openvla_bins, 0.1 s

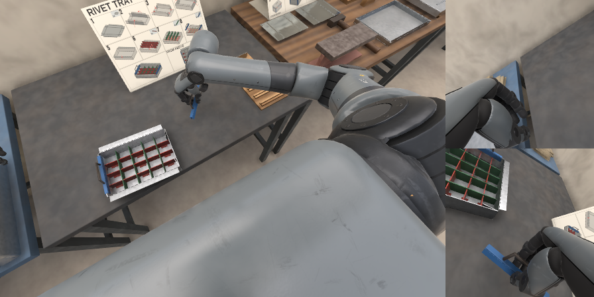R -104 -174 703, 25 36 90, -96 0 27, 4, tips 17 35 123, 24 56 124, 6 55 125, -13 42 57. L -632 26 546, 0 42 91, 73 62 -29, 12, tips 16 -32 123, 25 -61 125, 6 -61 125, -13 -40 67. Base. Camera 1456, 0 -42 -91

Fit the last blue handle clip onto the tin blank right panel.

118 144 122 127 126 114 0 128 128 128 128 128 128 128 128 128 128 128 128 128 128 128 128 128 128 33 128 128 128 128 128 128 128 128 128 128 128 128 128 128 128
